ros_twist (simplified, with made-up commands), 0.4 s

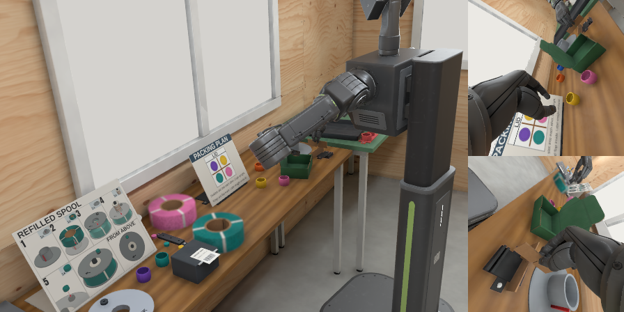R 512 -273 80, 18 4 -98, -6 100 3, 0, tips 11 34 104, 19 43 106, 5 45 105, -9 36 47, -18 35 43. L 428 174 158, 42 0 -91, -60 75 -28, 7, tips 13 -25 104, 13 -53 105, 5 -37 63, -8 -34 56, -18 -33 50. Base. Camera -648 1423 871, 66 -65 -38, -72 -69 -7

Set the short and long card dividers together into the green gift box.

right_twist: {linear: {x: -0.001, y: 0.001, z: -0.004}, angular: {x: 0.25, y: -0.01, z: -0.14}}
right_gripper: {position: 0.000}
right_thumb: {thumb_x: 0.000, thumb_y: 0.000, thumb_z: 0.000}
right_index: {index_x: 0.000, index_y: 0.000, index_z: 0.000}
right_middle: {middle_x: 0.000, middle_y: 0.000, middle_z: 0.000}
right_ring: {ring_x: 0.000, ring_y: 0.000, ring_z: 0.000}
right_little: {little_x: 0.000, little_y: 0.000, little_z: 0.000}
left_twist: {linear: {x: 0.000, y: 0.000, z: 0.000}, angular: {x: 0.00, y: 0.00, z: 0.00}}
left_gripper: {position: 0.007}
left_thumb: {thumb_x: 0.000, thumb_y: 0.000, thumb_z: 0.000}
left_index: {index_x: 0.000, index_y: 0.000, index_z: 0.000}
left_middle: {middle_x: 0.000, middle_y: 0.000, middle_z: 0.000}
left_ring: {ring_x: 0.000, ring_y: 0.000, ring_z: 0.000}
left_little: {little_x: 0.000, little_y: 0.000, little_z: 0.000}
cmd_vel: {linear: {x: 0.000, y: 0.000}, angular: {z: 0.000}}
